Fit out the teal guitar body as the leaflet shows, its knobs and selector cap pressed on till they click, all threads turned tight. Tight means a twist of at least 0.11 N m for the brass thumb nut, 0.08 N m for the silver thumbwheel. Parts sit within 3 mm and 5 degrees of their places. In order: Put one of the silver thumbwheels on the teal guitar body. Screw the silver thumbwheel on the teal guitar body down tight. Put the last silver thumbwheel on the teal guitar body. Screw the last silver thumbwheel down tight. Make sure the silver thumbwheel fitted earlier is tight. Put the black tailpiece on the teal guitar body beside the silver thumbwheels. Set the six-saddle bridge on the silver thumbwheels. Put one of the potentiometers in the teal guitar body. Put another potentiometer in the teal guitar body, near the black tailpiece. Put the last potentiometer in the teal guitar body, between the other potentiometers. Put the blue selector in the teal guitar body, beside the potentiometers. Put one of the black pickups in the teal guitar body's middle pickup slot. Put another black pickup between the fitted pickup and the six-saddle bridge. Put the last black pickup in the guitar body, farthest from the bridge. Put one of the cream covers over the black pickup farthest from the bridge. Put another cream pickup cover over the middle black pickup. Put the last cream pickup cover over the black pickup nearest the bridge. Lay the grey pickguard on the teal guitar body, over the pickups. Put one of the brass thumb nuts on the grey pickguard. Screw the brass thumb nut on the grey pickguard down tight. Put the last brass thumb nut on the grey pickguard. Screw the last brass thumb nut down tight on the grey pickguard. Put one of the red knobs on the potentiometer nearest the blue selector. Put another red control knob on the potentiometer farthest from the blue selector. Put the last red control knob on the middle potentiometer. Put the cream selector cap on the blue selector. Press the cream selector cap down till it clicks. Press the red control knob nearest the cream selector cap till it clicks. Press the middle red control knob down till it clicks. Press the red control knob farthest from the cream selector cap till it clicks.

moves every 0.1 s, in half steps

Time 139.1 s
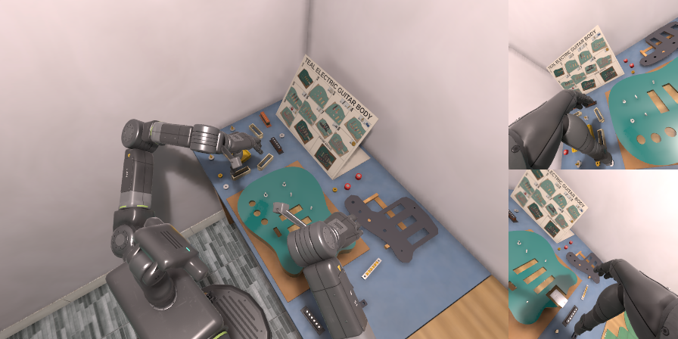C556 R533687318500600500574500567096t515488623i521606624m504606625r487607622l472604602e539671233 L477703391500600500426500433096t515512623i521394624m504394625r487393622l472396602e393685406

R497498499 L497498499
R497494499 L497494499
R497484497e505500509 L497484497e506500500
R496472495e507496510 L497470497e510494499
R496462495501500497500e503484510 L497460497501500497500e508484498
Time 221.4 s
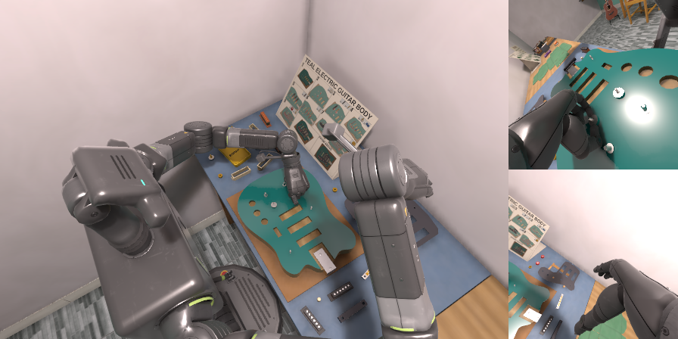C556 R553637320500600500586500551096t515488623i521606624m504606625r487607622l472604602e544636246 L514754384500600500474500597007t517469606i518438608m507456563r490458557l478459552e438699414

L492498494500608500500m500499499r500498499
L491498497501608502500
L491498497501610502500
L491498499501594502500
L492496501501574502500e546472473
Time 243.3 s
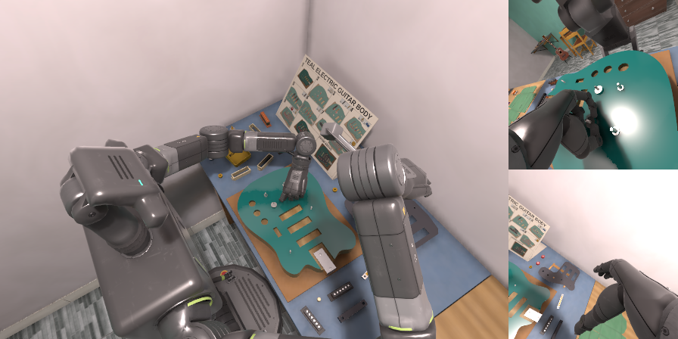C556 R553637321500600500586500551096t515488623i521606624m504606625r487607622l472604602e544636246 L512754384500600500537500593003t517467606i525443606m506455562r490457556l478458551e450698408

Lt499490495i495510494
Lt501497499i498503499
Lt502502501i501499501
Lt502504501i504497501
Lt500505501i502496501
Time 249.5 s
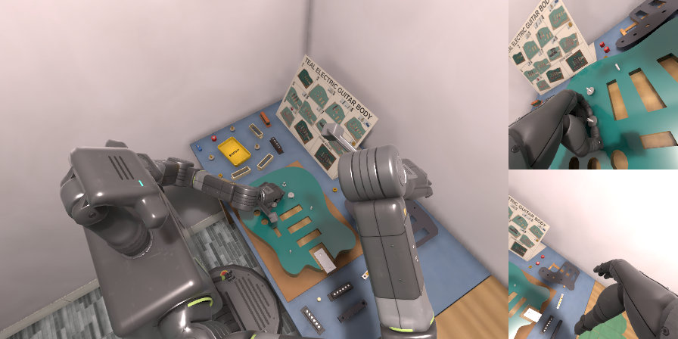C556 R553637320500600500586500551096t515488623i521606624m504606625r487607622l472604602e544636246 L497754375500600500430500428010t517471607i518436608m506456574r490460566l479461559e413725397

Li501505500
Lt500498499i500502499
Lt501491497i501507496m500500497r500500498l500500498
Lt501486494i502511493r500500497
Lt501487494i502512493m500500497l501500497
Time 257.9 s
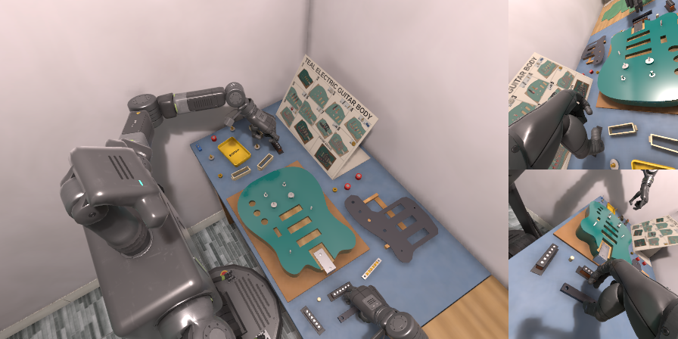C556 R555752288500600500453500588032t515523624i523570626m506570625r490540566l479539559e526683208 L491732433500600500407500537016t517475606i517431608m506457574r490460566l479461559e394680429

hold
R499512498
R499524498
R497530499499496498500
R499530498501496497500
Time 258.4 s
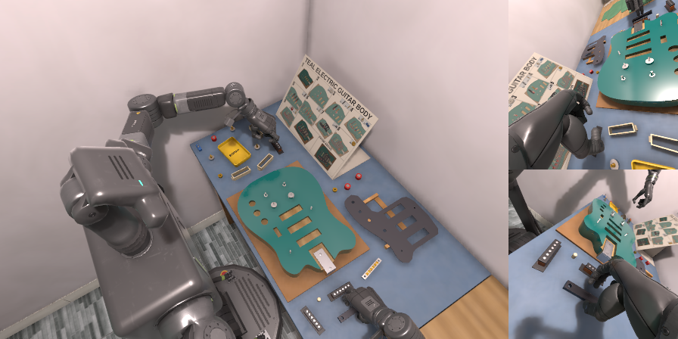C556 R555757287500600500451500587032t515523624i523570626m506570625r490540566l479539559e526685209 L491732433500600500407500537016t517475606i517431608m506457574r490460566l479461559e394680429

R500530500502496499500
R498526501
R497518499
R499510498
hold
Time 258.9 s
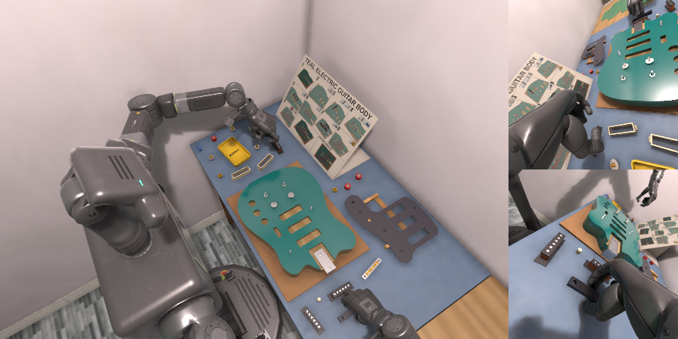C556 R555763287500600500450500587032t515523624i523570626m506570625r490540566l479539559e526688211 L491732433500600500407500537016t517475606i517431608m506457574r490460566l479461559e394680429

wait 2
Rt500505500i500494500m500495500
hold
Ri500494500m500495500
Rt500504500i500494500m500495500
Rt500503500i500494500m500495500
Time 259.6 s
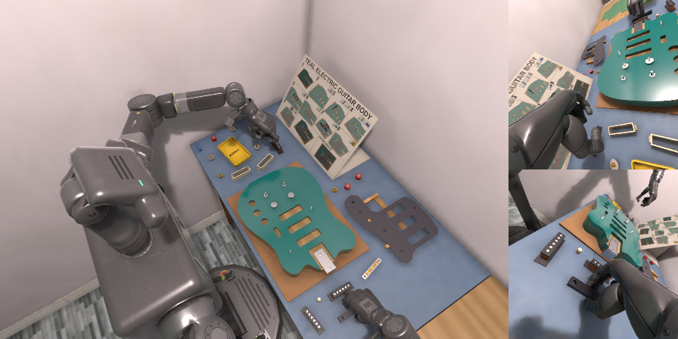C556 R555763287500600500450500587020t515528624i523563626m506564625r490540566l479539559e526688211 L491732433500600500407500537016t517475606i517431608m506457574r490460566l479461559e394680429

Rt500503500i500494500m500495500
Rt500504500m500495500
Rt500499500i500499499m500495500
Rt501503499i500497499m500499499
Rt501508498i499495498m500498498r500500498l500500499
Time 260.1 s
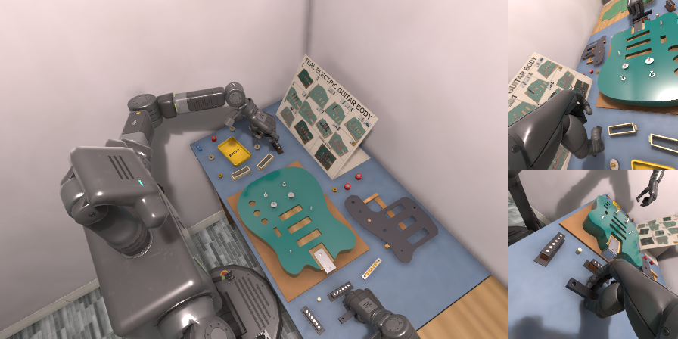C556 R555762287500600500450500587016t515528625i524559626m506559626r490540566l479539559e526688211 L491732433500600500407500537016t517475606i517431608m506457574r490460566l479461559e394680429

Rt501514496i499493498m500497497r500500497l501500497
hold
R500490500t501512497m500496498r500500497
R498474501m499495498r500500497l501501498
R494456508t502511497l501500498e506476492
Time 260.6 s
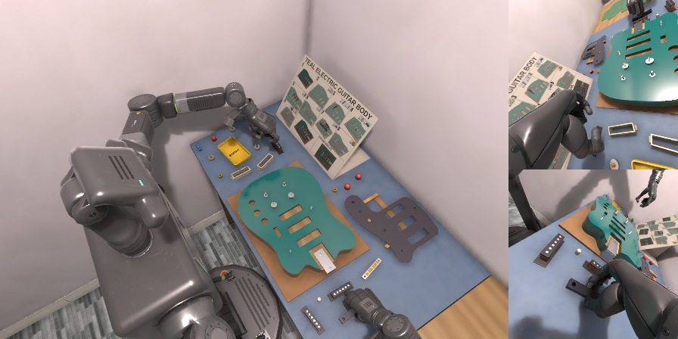C556 R555760288500600500450500587014t514531624i524558626m506560625r490540562l479539556e526687210 L491732433500600500407500537016t517475606i517431608m506457574r490460566l479461559e394680429

R488442521r500500497l500500498
R476438543r500500497l500500498
R461442569
R449452590r500501497l500501498
R442462602
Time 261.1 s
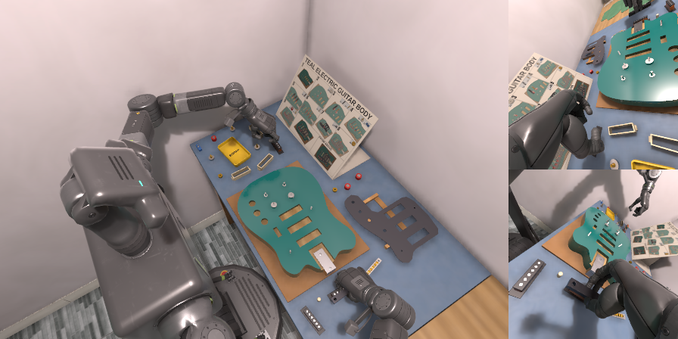C556 R547746302500600500450500587014t515530624i524559626m506560625r490540558l479540553e530685214 L491732433500600500407500537016t517475606i517431608m506457574r490460566l479461559e394680429

R439472605
R438476608r499501499l500501499e529520577
R440480607e527518584
R440484607
R438486608r500501499l500501499
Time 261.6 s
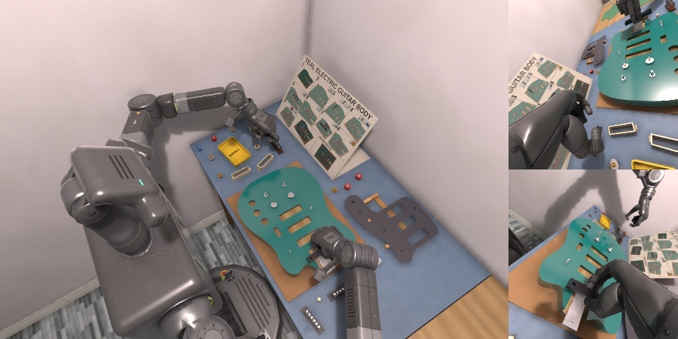C556 R531741331500600500450500587014t515530624i524559626m506560625r490542557l478541551e537691235 L491732433500600500407500537016t517475606i517431608m506457574r490460566l479461559e394680429

R438490608
R438490608
R437492606
R438494608
R438496608e484502614
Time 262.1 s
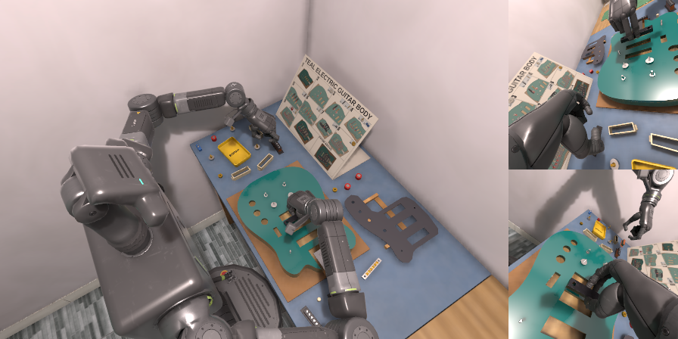C556 R515739361500600500450500587014t515530624i524559626m506560625r490542556l478542551e536696265 L491732433500600500407500537016t517475606i517431608m506457574r490460566l479461559e394680429

R440498603 Le501494502
R444498595
R451500585
R459504570
R471508549
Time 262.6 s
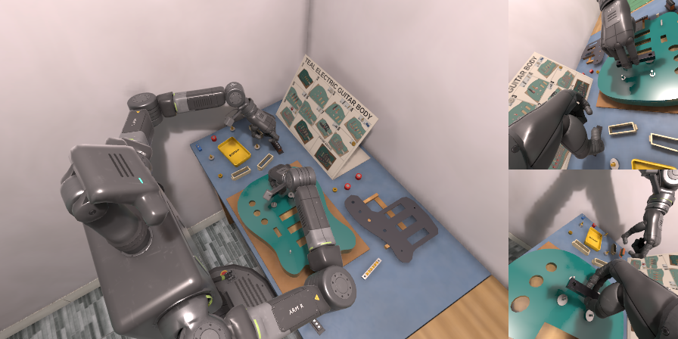C556 R502740385500600500450500587014t515530624i524559626m506560625r490542556l478542551e528695290 L491732433500600500407500537016t517475606i517431608m506457574r490460566l479461559e394679429

R482510529
R492508513
hold
hold
R499496496
Ri499493498m500496499r500501500
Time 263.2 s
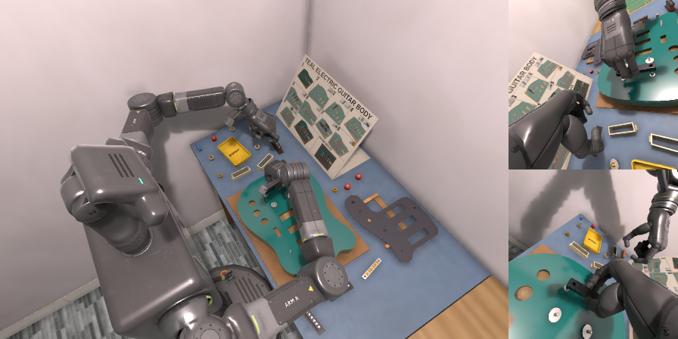C556 R498742391500600500450500587014t515530624i524559626m506560625r490542556l478542551e526696294 L491732433500600500407500537016t517475606i517431608m506457574r490460566l479461559e394679429

R499500496498502501500
R501504496496506501500
R501506496
R499506496
R499504498500502500500
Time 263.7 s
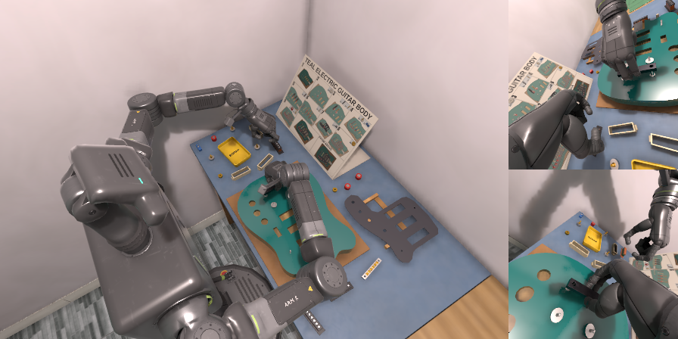C556 R498744390500600499453501588014t515530624i524558626m506560625r490543556l478542551e525696294 L491732433500600500407500537016t517475606i517431608m506457574r490460566l479461559e394679429

R499504498
R499504496500500500500
R499504496
R499504498
R499500498
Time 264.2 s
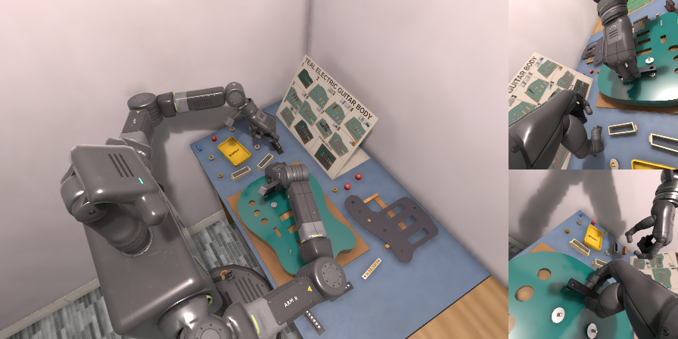C556 R498745391500600498453501588014t515530624i524558626m506560625r490543556l478542551e525697294 L491732433500600500407500537016t517475606i517431608m506457574r490460566l479461559e394679429

hold
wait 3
R498496494
R499496492
hold
hold
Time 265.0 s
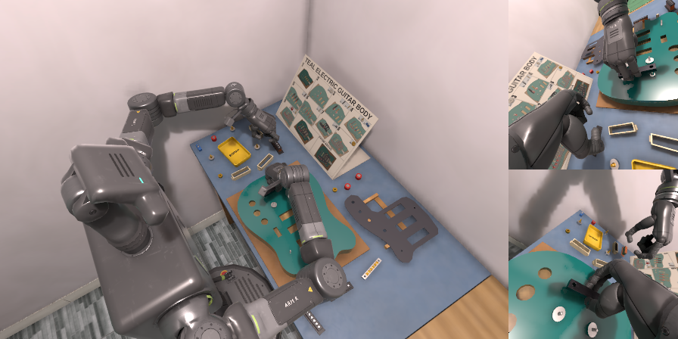C556 R499745390500600498453501588014t514531624i524558626m506560625r490543556l478542551e525697294 L491732433500600500407500537016t517475606i517431608m506457574r490460566l479461559e394679429

hold
R497494497
R497490497
R497486497
R497484497
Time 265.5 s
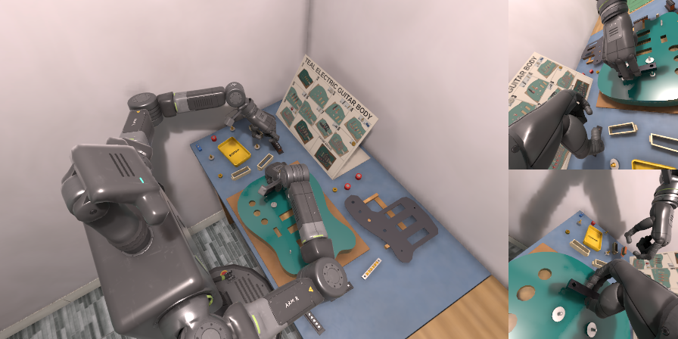C556 R498744390499600498453501588014t514531624i524558626m506560626r490543556l478542551e525697294 L491732433500600500407500537016t517475606i517431608m506457574r490460566l479461559e394679429

R499484498t504511497i498493497m500494497
R501488497
hold
Rt502512497m500496499
hold
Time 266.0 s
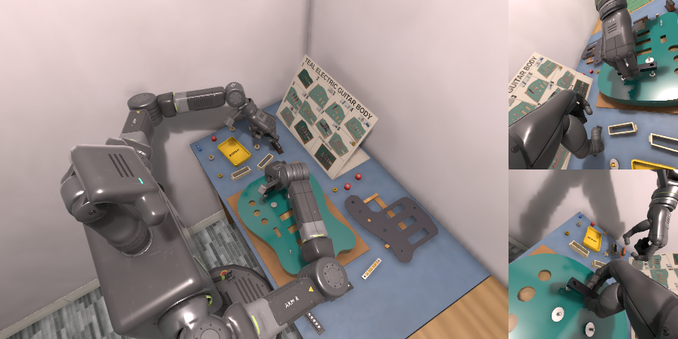C556 R498742390500600498453501588014t516530624i524559625m506559625r490543556l478542551e526696294 L491732433500600500407500537016t517475606i517431608m506457574r490460566l479461559e394679429

R499496498
hold
R500496500499496503500
R501496502495492506500
R501496504496488508500
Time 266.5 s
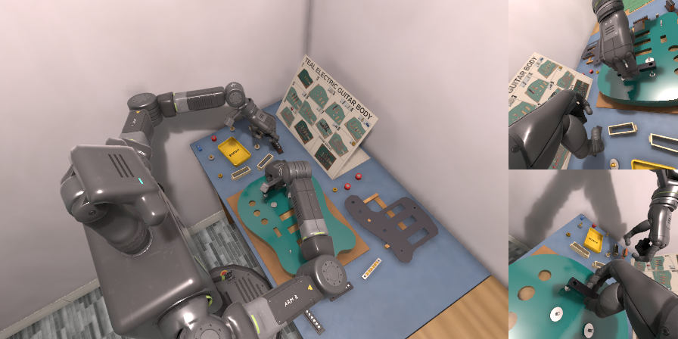C556 R498742391497600496450502586014t515530624i524559625m506559625r490543556l478542551e525695295 L491732433500600500407500537016t517475606i517431608m506457574r490460566l479461559e394679429

R501496502496488508500
R500500500
R499504498
R499508496
R499508496
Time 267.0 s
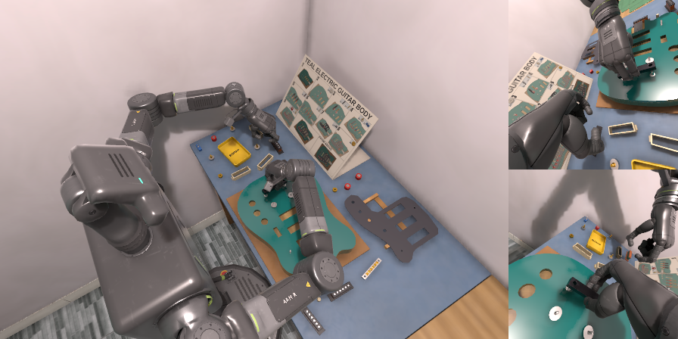C556 R498744391494600495446502584014t515530624i524559625m506559625r490543556l478542551e524695297 L491732433500600500407500537016t517475606i517431608m506457574r490460566l479461559e394679429

R499504498
R499504498
R499504498
R499504496
R499502496
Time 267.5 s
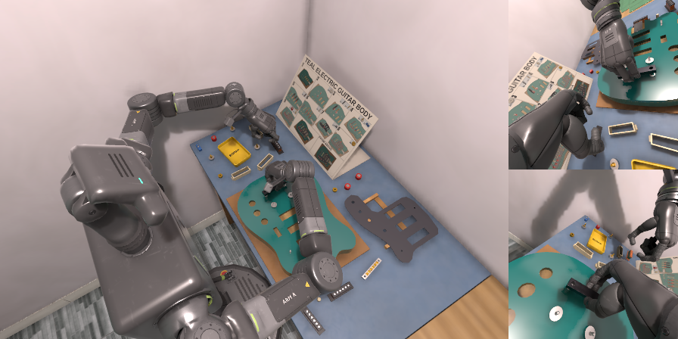C556 R498745391495600495446501584014t515530624i524559625m506559625r490543556l478542551e523696297 L491732433500600500407500537016t517475606i517431608m506457574r490460566l479461559e394679429

hold
R501500497
hold
Rt500512497i499493498m500496498
R499502496
